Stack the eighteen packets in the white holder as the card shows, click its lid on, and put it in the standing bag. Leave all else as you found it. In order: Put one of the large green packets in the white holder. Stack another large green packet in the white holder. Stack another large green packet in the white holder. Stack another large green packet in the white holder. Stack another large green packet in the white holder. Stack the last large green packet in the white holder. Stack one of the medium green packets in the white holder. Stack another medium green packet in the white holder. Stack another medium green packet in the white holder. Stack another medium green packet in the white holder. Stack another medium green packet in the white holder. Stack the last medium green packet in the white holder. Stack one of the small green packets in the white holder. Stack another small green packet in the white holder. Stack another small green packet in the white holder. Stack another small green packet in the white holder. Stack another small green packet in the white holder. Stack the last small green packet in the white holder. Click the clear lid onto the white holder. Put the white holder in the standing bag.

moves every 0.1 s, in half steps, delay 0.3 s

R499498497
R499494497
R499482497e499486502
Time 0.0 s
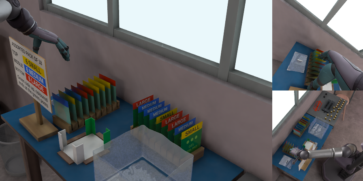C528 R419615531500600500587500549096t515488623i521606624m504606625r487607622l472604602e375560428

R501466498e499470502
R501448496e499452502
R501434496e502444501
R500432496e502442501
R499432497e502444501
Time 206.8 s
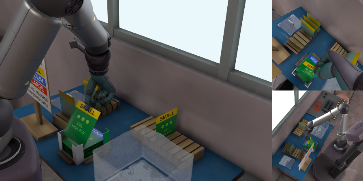C528 R460635479460586467551551569000t516539624i517553626m506545565r490542558l478541552e462527402

R491506486487522489500
R495504492492516493500
hold
R497500497499504497500
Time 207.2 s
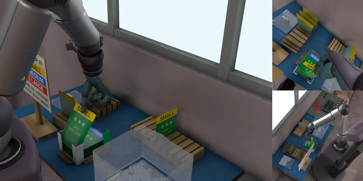C528 R458636476461586466561552560000t516539624i517553626m506545565r490542558l478541552e456523405

R499498497
R499498497
hold
R499500497t501505498i501495498
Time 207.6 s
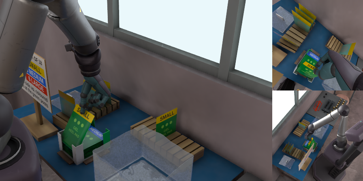C528 R458636476461586466565551555000t516539624i517553626m506545565r490542558l478541552e453522407

R497506497t500502499i500498499
R499514497503498499500t500499500i500501500
R505524504506498496500t500497500i499503500
R513530511507496492500t500495500i499505500
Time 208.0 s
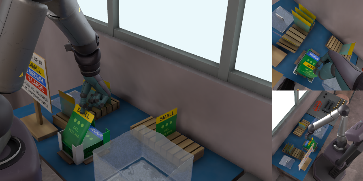C528 R458636476461586466566551555000t516538624i517553626m506545565r490542558l478541552e453521407

R517538517508496490500t500486500i499516499m500498503r500498503l500499502
R522542521511498489500t500490500i499513500m500499505r501497504l501497503
R521548519511498489500i499508500m500501504r500499506l501498504
R520552516511498489500m500501504l501498503
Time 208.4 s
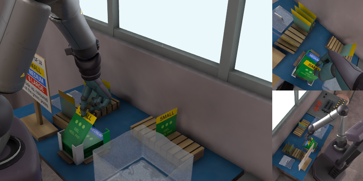C528 R459640477464587468566548557001t516534624i516557626m506545565r490542558l478541552e454522409

R515554512510498491500m500500502r500501503l500500502e521516540
R510554508510498491500m500500502r500500502l500500502e516516542
R507548505510498491500t499500500m500500502r500500502e508512541
R504540501508498490500l500500502e499506540
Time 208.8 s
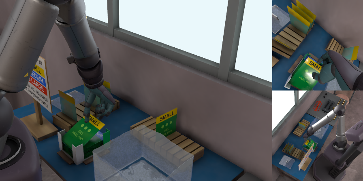C528 R463648480469591472568542560015t516526624i515568626m506544571r490540564l479538557e458524415

R505528504m500500502
R508518507
R512512509503500497500
R514506508503500497500t501503500m500500501
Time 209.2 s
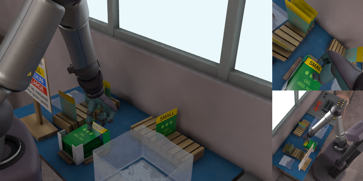C528 R464656482474593476569536563015t515526624i515568626m507544573r490540566l478539559e460526421

R511494504t501507500
R510478502503496497500t501510499
R520460499505488498500t501512499
R531446497508476497500
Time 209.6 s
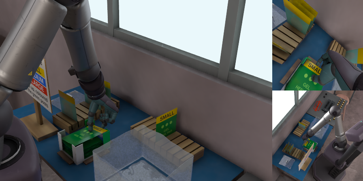C528 R466657483475594477569534564023t514518625i515568626m507544574r490540566l478539559e461527424

R547448495511464498500t499500500
R556458494513454499500t499497500
R564470495513450501500e564546400
R564474495513448501500t500498500e574564398
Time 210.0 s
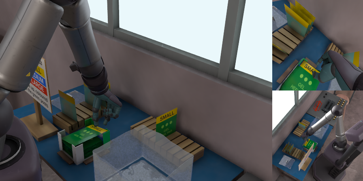C528 R469651484478595478565532569012t516529624i515568626m507544574r490540566l478539559e460526419

R566476495513448499500e574576396
R566476495513448499500e571586399
R564476495513448499500e567596404
R565476493513448499500
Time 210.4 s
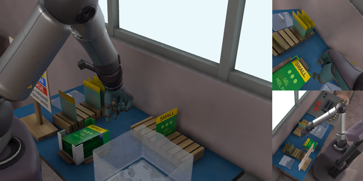C528 R479647483484596478544527586015t515526624i515568626m507544574r490540566l478539559e467531404

R565476493513448499500
R565476493513448499500
R564476495513448499500
R564476495511448500500
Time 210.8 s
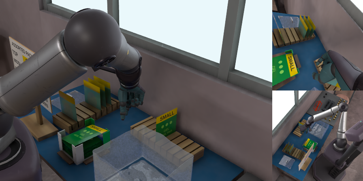C528 R490643483490598482518520596015t515526624i515568626m507544574r490540566l478539559e478545389

R566476495511448500500
R566476495511448500500
R564478495513448499500e535582505
R564476495513448499500e533576515
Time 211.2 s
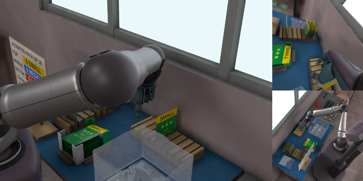C528 R501639482495599486490513599015t515526624i515568626m507544574r490540566l478539559e485560381

R564476495513448499500
R564476495513448499500
R560480495511450500500
R555484496511454500500
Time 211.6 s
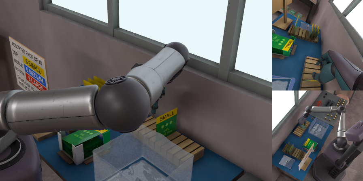C528 R511636482498600492463507593015t515526624i515568626m507544574r490540566l478539559e491573380

R540500496507466498500
R525514497504478500500
R511518498
hold
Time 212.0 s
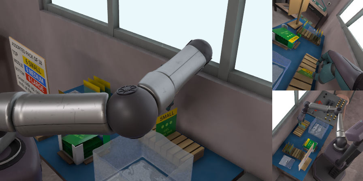C528 R521633481500600498440501580015t515526624i515568626m507544574r490540566l478539559e495581386

hold
hold
hold
hold
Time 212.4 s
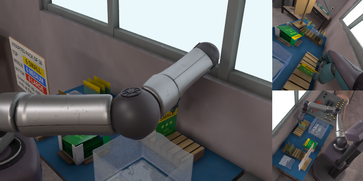C528 R524635481500600499434500575015t515526624i515568626m507544574r490540566l478539559e496584389

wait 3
R497498501
hold
hold
R498506499t500510500i500494500
R499512497502500501500
R499522497t500505500i500494500
R499526497t500503500i501494500
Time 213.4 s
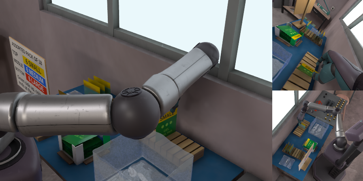C528 R524635481500600499434501575015t515526624i515568626m507544574r490540566l478539559e496584390

R496526499t501502499i501496499
R496522499t501507498i501493498m500500497r500500497l501501498
R498516499t500501499i500497499m500499500r500499500l501500500
R498508499t500504499i501495499m500499499r500500499l500500499
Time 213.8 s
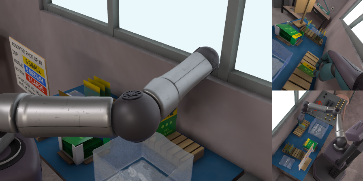C528 R524639481500600500434500575002t515534624i516560626m507544574r490540566l478539559e497585389

Rt500503499i501496499m500500497r500500497l500500498
Rm500500497r500500497l501500497
Rm500500497r500500497l501501497
Rm500500497r500500497l501501498
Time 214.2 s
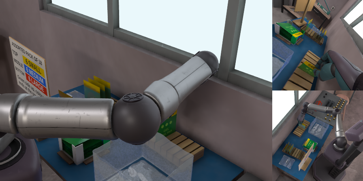C528 R524641481500600500434500576000t516538623i517555624m507543573r490540565l479539558e497587389

Ri500497499m500500497l500500498
Rm500500497r500501498l500500498
Rm500500497r500501498l500501498
hold
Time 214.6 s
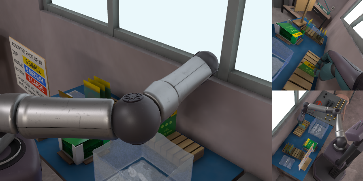C528 R524641481500600500434500576000t516539623i517554624m507544569r490540561l479540555e497587389

Rm500501498r500501499
Rl500501499
R498496499r499501499
R498486499e500502500
R498470499
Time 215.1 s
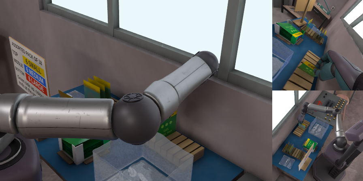C528 R524641481500600500434500575000t515539623i516554624m507545565r490541558l479541552e497587389

R498442499
R496418499
R484400502498508499500
R471400504494518500500e485440494
R450424507487530501500
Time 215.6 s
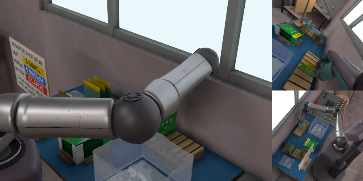C528 R524638481500600500434500576000t515539623i516554624m507545565r490542557l478542552e497586389

R436454510482538502500
R427480513480544503500
R423490511477546504500
R421494510477548504500
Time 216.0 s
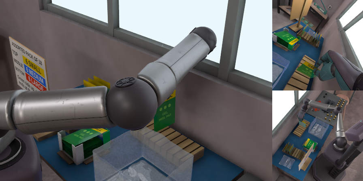C528 R520623482499600497440502580000t515539623i516554624m507545565r490542557l478542552e494576388

R421494510478548502500
R423496511480548503500e464428503
R423496511480548503500e464428510
R423496511480548503500e461428517
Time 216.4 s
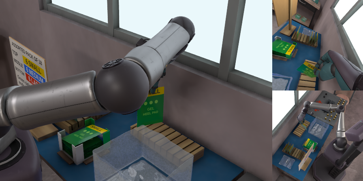C528 R509620483496599486461512591000t515539623i516554624m507545565r490542557l478542552e490565386

R423496511478548502500e457424524
R423496511478550502500
R424496509478550502500
R424496509478548502500
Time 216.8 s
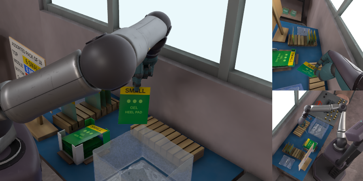C528 R496619485489596476486522596000t515539623i516554624m507545565r490542557l478542552e484554387

R424496509478548502500
R424496509478548502500
R424496509478548502500
R424496509480548503500e450450547
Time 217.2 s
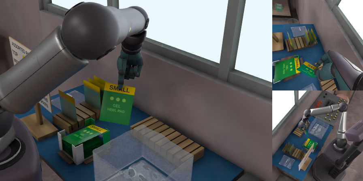C528 R484619486481593468511534593000t515539623i516554624m507545565r490542557l478542552e476541392

R426500508480548503500
R431514506480544503500
R438528504482540502500
R456538502487528501500
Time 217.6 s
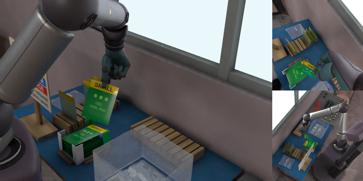C528 R472618488470588464534545582000t515539623i516554624m507545565r490542557l478542552e467531400

R474540501
R490528498
R496516499
hold
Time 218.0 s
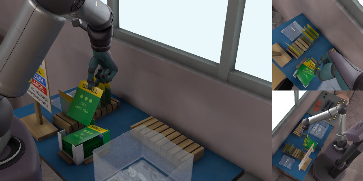C528 R461622489461584463550554568000t515539623i516554624m507545565r490542557l478542552e462527407

hold
hold
hold
hold
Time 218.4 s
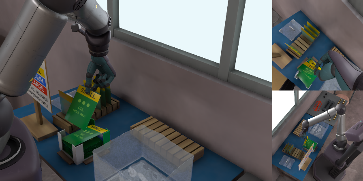C528 R460625489460583462552555566000t515539623i516554624m507545565r490542557l478542552e462527410

hold
R500498496
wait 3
R506506490503500503500
R514516480504498506500
R523530464
R526540454503500503500e519516467
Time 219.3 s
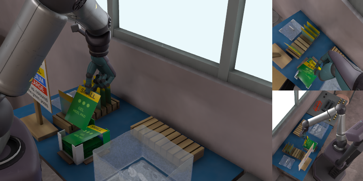C528 R460625489460583463552555566000t515539623i516554624m507545565r490542557l478542552e462527409

R516540457502500501500
R505532465
R493520474
R486512480
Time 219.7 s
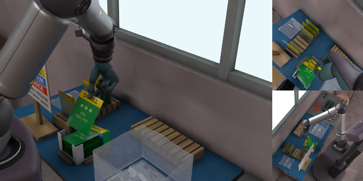C528 R463629485458583464550555567000t515539623i516554624m507545565r490542557l478542552e464529406

R479504483
R475502488
R473500487498502499500
R477502487497506497500t501503499
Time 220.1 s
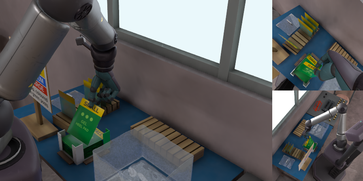C528 R463634480458583464550555567000t515539623i516554624m507545565r490542557l478542552e465529403

R480502484494514493500
R484504481489522489500
R487506482487526489500
R491506486487524489500
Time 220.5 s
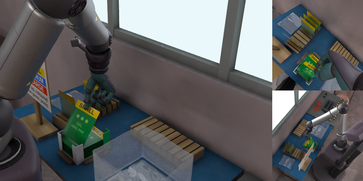C528 R460634479458583464551555567000t515539623i516554624m507545565r490542557l478542552e462527403

hold
R498500495496508494500
hold
hold
